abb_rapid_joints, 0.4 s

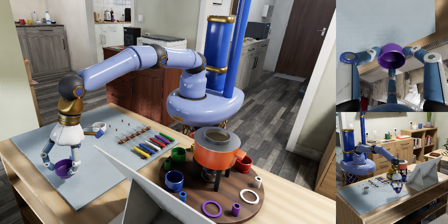R joints -4 71 -13 34 10 63 -32, 765 -11 75, 21 -5 -98, 86 48 16, 51, tips 0 -34 146, 29 17 146, -29 17 145. Torso joints 461. Base. Camera 996 542 531, -72 -54 -44, -62 79 6
MoveAbsJ [-4.0,71.0,-13.3,34.3,10.5,63.0,-31.5], vmax, fine, tool0;
g_MoveTo 51.1;
Set_thumb [0.0,-34.0,145.7];
Set_index [28.9,16.8,145.6];
Set_middle [-28.7,16.7,145.5];
Set_torso [461.4];
Set_base [0.0,0.0,0.0];

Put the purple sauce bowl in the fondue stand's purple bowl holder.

MoveAbsJ [-5.2,66.6,-13.9,31.9,9.7,69.0,-28.9], vmax, fine, tool0;
g_MoveTo 35.6;
Set_thumb [0.0,-20.4,141.6];
Set_index [13.0,6.8,139.6];
Set_middle [-13.1,7.6,140.2];
